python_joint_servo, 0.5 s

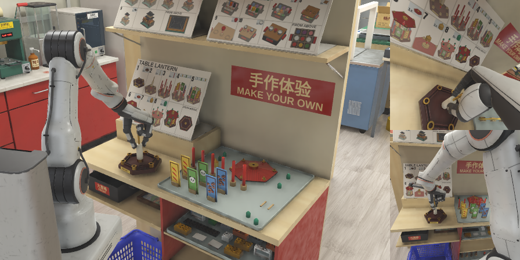R joints -10 17 111 -62 48 79, 646 2 107, -1 0 -100, 68 -73 -1, 8, tips 22 46 176, 22 86 178, 9 65 94, -14 60 80, -31 60 72. Torso joints 536. Base. Camera -814 -572 831, 90 21 -39, 22 -97 0
arm.servo_j([-0.174, 0.295, 1.942, -1.080, 0.842, 1.379])
arm.gripper.move(0.008)
arm.move_thumb(0.022, 0.046, 0.176)
arm.move_index(0.022, 0.086, 0.178)
arm.move_middle(0.009, 0.065, 0.094)
arm.move_ring(-0.014, 0.060, 0.080)
arm.move_little(-0.031, 0.060, 0.072)
torso.move(0.536)
base.move(0.000, 0.000, 0.000)

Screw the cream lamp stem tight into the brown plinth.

arm.servo_j([-0.187, 0.246, 1.980, -1.078, 0.839, 1.356])
arm.gripper.move(0.000)
arm.move_thumb(0.024, 0.074, 0.166)
arm.move_index(0.027, 0.058, 0.167)
arm.move_middle(0.009, 0.064, 0.089)
arm.move_ring(-0.015, 0.062, 0.079)
arm.move_little(-0.030, 0.059, 0.073)
